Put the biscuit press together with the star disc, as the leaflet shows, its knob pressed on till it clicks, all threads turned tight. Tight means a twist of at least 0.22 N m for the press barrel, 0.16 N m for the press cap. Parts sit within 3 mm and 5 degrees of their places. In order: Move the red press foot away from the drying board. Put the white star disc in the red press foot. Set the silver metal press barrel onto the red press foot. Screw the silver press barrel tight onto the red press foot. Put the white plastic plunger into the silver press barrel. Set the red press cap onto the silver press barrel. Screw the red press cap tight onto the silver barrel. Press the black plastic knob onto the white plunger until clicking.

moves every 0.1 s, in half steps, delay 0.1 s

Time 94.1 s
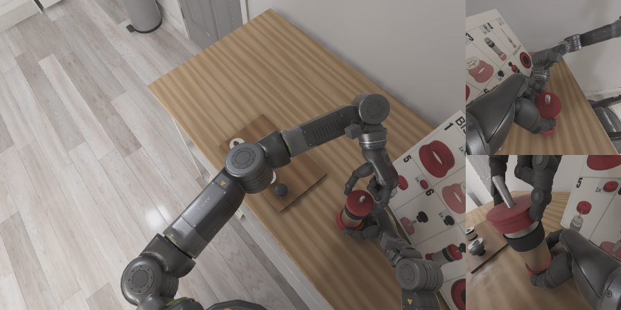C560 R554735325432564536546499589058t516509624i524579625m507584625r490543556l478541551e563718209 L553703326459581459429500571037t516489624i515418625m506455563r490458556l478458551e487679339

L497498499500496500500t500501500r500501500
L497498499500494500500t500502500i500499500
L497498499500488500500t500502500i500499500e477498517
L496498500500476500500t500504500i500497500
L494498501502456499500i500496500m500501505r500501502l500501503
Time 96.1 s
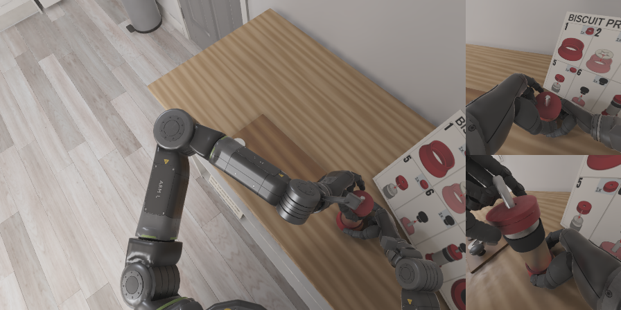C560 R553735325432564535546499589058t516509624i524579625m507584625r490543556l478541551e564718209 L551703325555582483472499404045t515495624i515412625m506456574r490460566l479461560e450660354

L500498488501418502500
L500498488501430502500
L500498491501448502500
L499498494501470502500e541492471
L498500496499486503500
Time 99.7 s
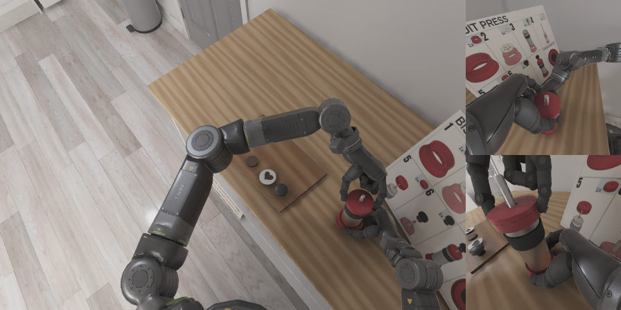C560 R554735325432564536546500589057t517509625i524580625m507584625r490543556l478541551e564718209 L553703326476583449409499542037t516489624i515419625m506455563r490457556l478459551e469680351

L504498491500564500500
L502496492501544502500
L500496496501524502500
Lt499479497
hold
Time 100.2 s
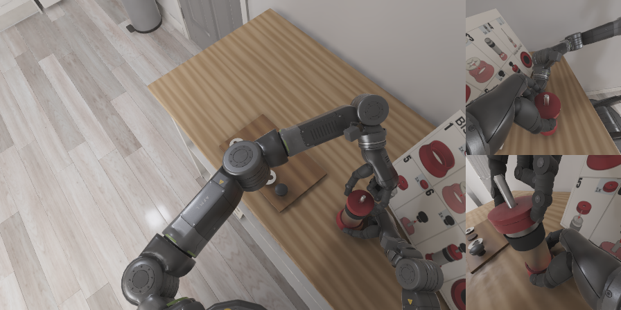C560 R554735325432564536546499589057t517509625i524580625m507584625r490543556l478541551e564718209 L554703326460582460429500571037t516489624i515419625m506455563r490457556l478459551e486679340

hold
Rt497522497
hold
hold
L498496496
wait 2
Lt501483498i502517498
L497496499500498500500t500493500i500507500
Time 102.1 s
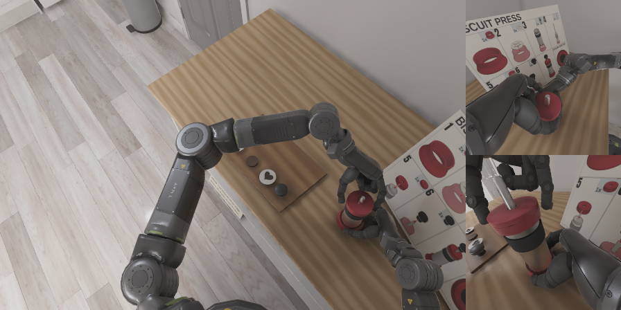C560 R554735325432564535546500589058t515509625i524580625m507584625r490543556l478541551e564718209 L552703326496582444400499506045t515495624i515412626m506458571r490459562l478460555e457679356

L490498494500420500500r500500502l501501503e430452506
L492496493499428498500r500500502e454456500
L493498492499430498500m500500501e477460496
Rt500522498 L493498492500430500500l500499501e496462493
L495496491500430500500e513460491
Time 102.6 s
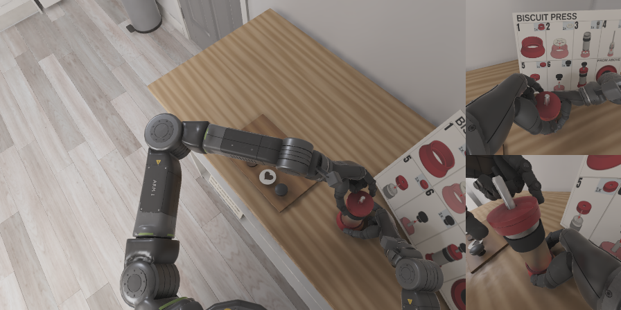C560 R554735325432564535546500589058t515509625i524580625m507584625r490543556l478541551e564718209 L552703325533582454419500442045t515495624i515412626m506456574r490460566l479461559e440669358

L495498491500424500500
L495496491500414500500
L497496490502410499500
L500496488502412499500e605460458
L499498487500414500500e611460445
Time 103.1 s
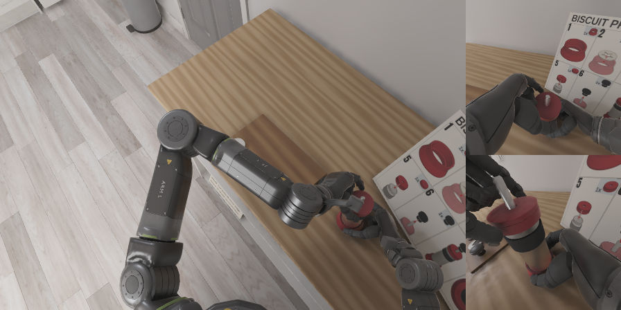C560 R554735325432564535546500589058t515509625i524580625m507584625r490543556l478541551e563718209 L551703325556582486476500403045t515495624i515412626m506457574r490460566l479461559e452660353

L500498488500418500500e605470442
L500498491501436502500
L500500491501454502500
L500500496499476503500
L498498496
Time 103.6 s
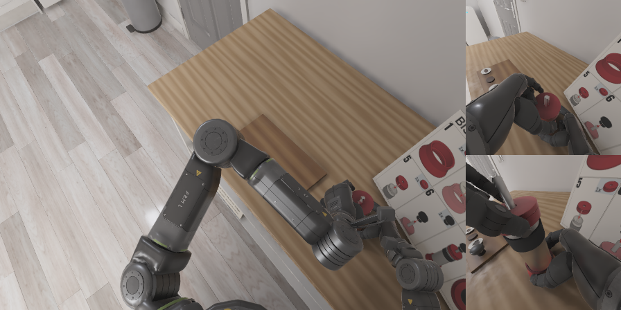C560 R554735325432564535546500589058t515509625i524580625m507584625r490543556l478541551e563718209 L551703324555582518531500405045t515495624i515412626m506457574r490460566l479461559e474654342

L497496499500498500500
hold
Rt501522498m499489499
Lt500495500i500504500
L499500498500502500500
Li500504500
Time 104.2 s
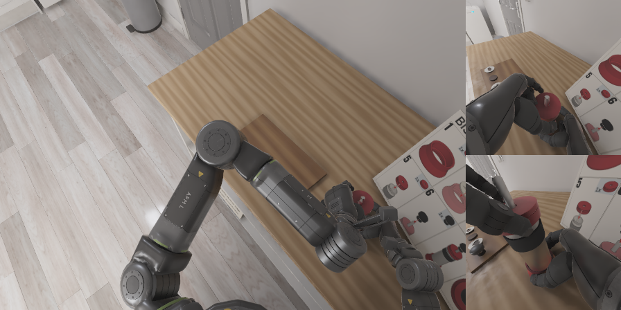C560 R554735325432564535546500589058t516509625i524580625m507584625r490543556l478541551e563718209 L551703324555582519533500405044t515494624i515413626m506457574r490460566l479461559e476654341

L500498500500502500500t500496500i500504500
L500498500500504500500t500496500i500504500
L499498498500504500500t500501500i500499500
L497498499500504500500t500494500i500506500m500500499r500500499
L499496498500504500500t500486499i501514499m500500497r500500497l500500497
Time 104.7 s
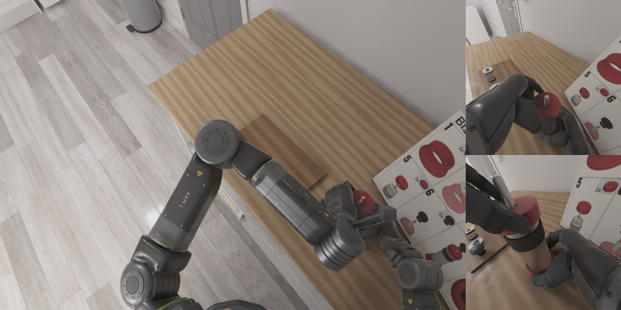C560 R554735325432564535546499589058t516509625i524580625m507584625r490543556l478541551e563718209 L551703324555582517530500405039t516490624i515416626m506457574r490460566l479461559e475655341

L498496501500510500500t501479497i502521497
L498498501500520500500m500500497r500500497
L497498504500536500500t501479497i502521497m500500497r500500497l501499498
L497496506500558500500m500500497l501499498e426514543
L498498508500574500500m500500497r500500497l501499498
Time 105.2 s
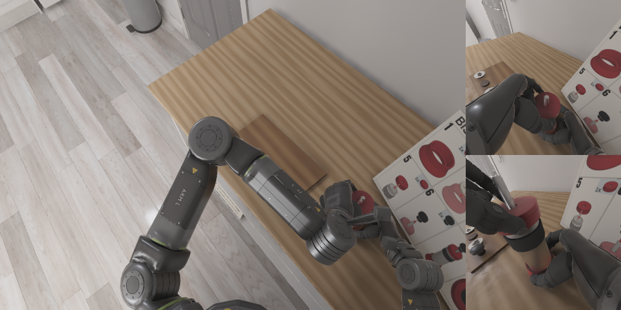C560 R554735325432564536546499589058t516509625i524580625m507584625r490543556l478541551e563718209 L551703324556582509516500401036t516488624i515418625m506456570r490460562l479460556e470656345

L498498508500582500500m500500497r500500497l500500498e395532549
L500498509500586500500
L502498508500588500500m500500497r499499498l500500498
L504498507499586498500e431534520
L503498505499576498500
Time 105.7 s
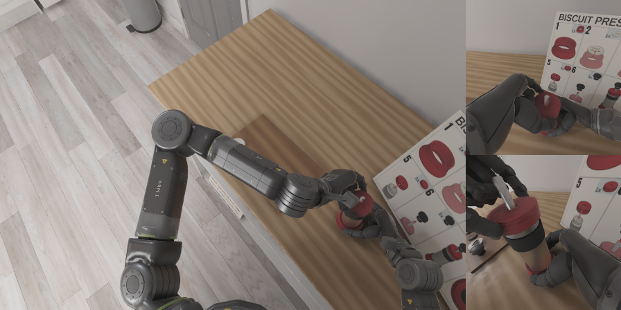C560 R554735325432564536546499589058t516509625i524580625m507584625r490543556l478541551e564718209 L551703325548583470447500415036t516488624i515418625m506456566r490460558l479460553e445664356

L505498504499570498500m500499498r500499499l500499499
L506498503497566499500
L506498503498568501500e522546506
L508498502500570500500r500499499e548562503
L510498501500578500500
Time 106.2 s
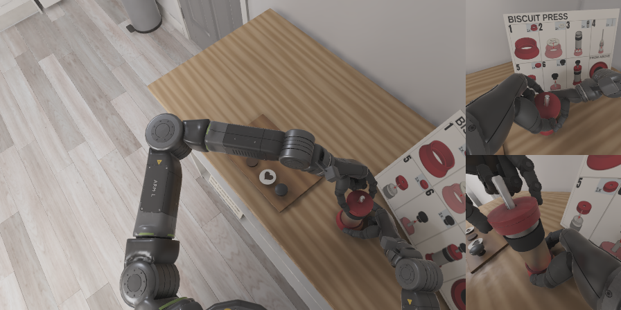C560 R553735325432564536546499589058t517509625i524580625m507584625r490543556l478541551e564718209 L552703326521582447407499462036t516488624i515418625m506455563r490459557l478459552e442671358

L511498499497584499500
Rt498522497 L509498495497588499500
L510498492498588501500
L510498492498586501500
L507498492498576501500
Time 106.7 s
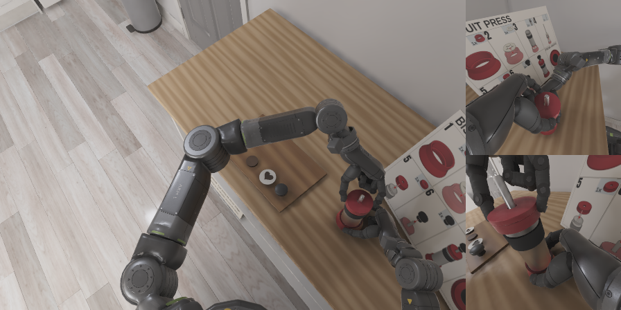C560 R553735325432564536546499589058t517509625i524580625m507584625r490543556l478541551e563718209 L553703326481582446406500533036t516488624i515418625m506455563r490458556l478459551e465681353

L505498493500558500500
L501498493500538500500
hold
L498498496501506502500
hold
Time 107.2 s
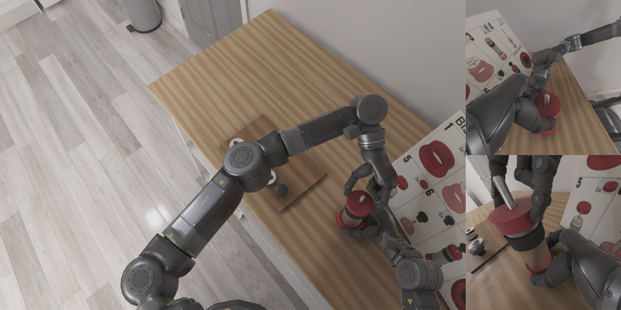C560 R554735325432564536546499589058t516509625i524580625m507584625r490543556l478541551e563718209 L553703326460581458429501571036t516488624i515418625m506455563r490458556l478459551e486679340

hold
Lt500481498i502519498r500499499
L497496499502498499500t500491499i501508499
L497496499500496500500t500501500i500499500r500501500
L497498499500492500500r500501500
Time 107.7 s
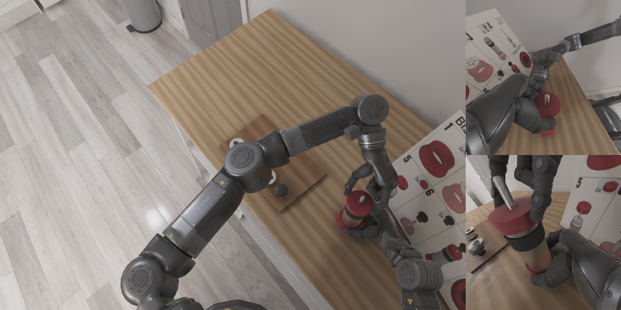C560 R554735325432564536546499589058t516509625i524580625m507584625r490543556l478541551e563718209 L553703326459582459429500570037t516489624i515417625m506455563r490457556l478459551e486679340

L497498499500484500500t500502500i499499500
L496498500502470499500t500502500i500499500
L495498503500450500500t500504500i500497500e415508556
L490498503500432500500t500504500i500496500m500501505r500501502l500501501
L488498502500418500500i500497500m500502507r500501506l500502505
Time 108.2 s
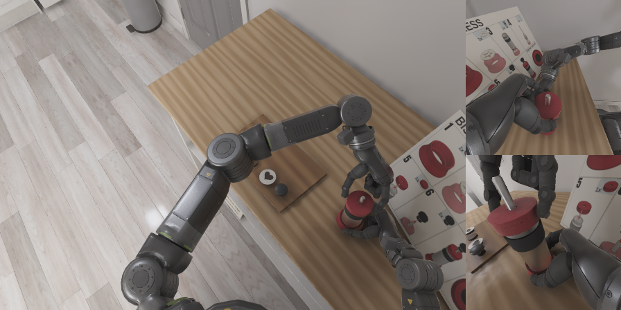C560 R554735325432564536546499589058t516509625i524580625m507584625r490543556l478541551e563718209 L553703326472582450413499548043t516493624i515414625m506455563r490458556l478459551e476681347

L487496498499414498500t499501500m500501509r500501505l500501504
L489498497500412500500m500500506l500501503e389478531
L489498497500412500500m500499504r500500505l500500502e407456517
L490498494500420500500e430448506
L491496491499426498500l501500502e454456500
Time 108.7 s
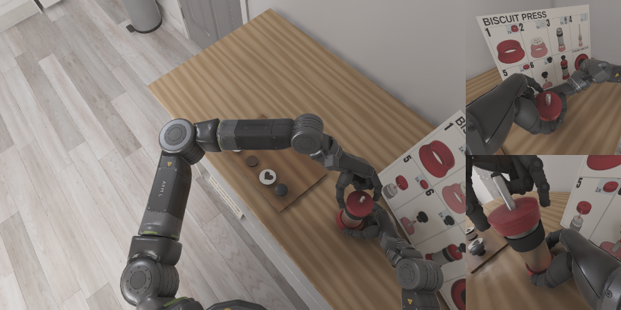C560 R554735325432564535546499589058t515509625i524580625m507584625r490543556l478541551e564718209 L552704326513582445403499475045t515494624i515412625m506457573r490460564l478460556e447677358

L493500492500430500500m500500501e477464496
L493498492500430500500l500500502e496464493
L493498492500428500500l500500502e516466491
L495498491500422500500e539466488
L499496489502416499500e569464480
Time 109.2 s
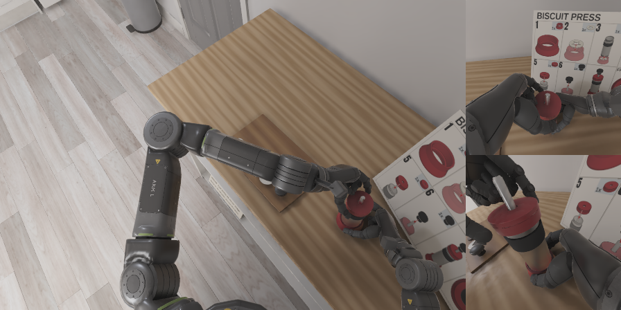C560 R554735325432564536546499589058t515509625i524580625m507584625r490543556l478541551e564718209 L551704325543582463436499423045t515494624i515412625m506456574r490459566l478461559e441667357

L499496489502412499500e595462468
L500496488500410500500e612458454
L500498488501414502500e614464446
L499498487501418502500e611476441
L499498489501436502500e587490450
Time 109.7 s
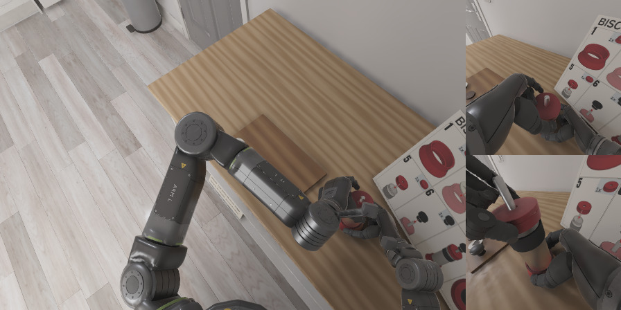C560 R554735325432564536546499589058t515509625i524580625m507584625r490543556l478541551e563718209 L551704325558582503506500400045t515494624i515412625m506456574r490459566l478461560e463657349

L500498491499454503500e561496462
L500500496499474503500e531494478
hold
hold
hold
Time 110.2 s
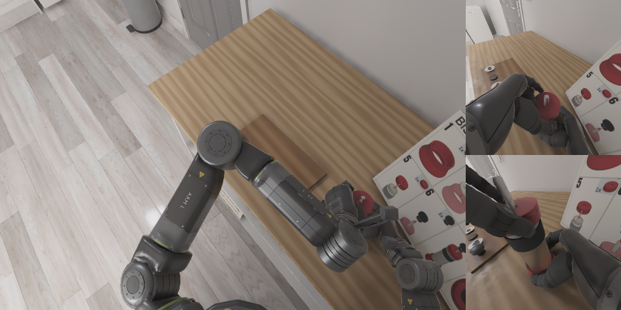C560 R554735325432564536546499589058t515509625i524580625m507584625r490543556l478541551e564718209 L551704324554582519533500406045t515494624i515412625m506456574r490459566l478461560e476655341

hold
hold
hold
L499500498
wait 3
L499498498500502500500t500496500i500505500
hold
Rt501522497 L499496498500502500500t500496500i500505500
